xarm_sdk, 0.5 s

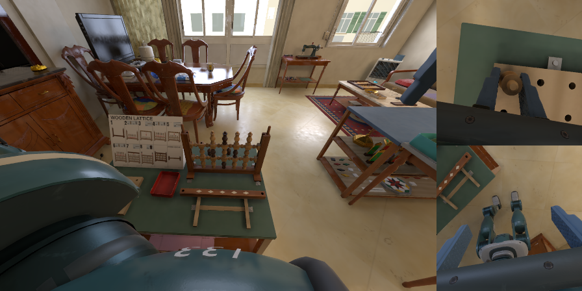R 393 -138 590, 0 0 -100, 0 -100 0, 110. L 70 720 46, -18 39 -90, 92 39 -1, 26. Base. Head 31 41. Camera 102 44 662, 65 39 -65, 52 -86 0
right.set_servo_cartesian([393.3, -137.8, 590.0, -180.0, 0.0, 0.0])
right.set_gripper_position(850)
left.set_servo_cartesian([69.7, 720.2, 45.7, -179.2, -25.5, 112.8])
left.set_gripper_position(201)
base.move(0.0, 0.0, 0.0)
head.move(31.0, 40.5)

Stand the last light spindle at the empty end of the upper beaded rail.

right.set_servo_cartesian([393.2, -137.9, 589.8, -180.0, 0.0, 0.0])
left.set_servo_cartesian([69.4, 719.9, 60.7, -179.2, -25.5, 112.8])
left.set_gripper_position(118)
base.move(-0.2, 0.1, 0.0)
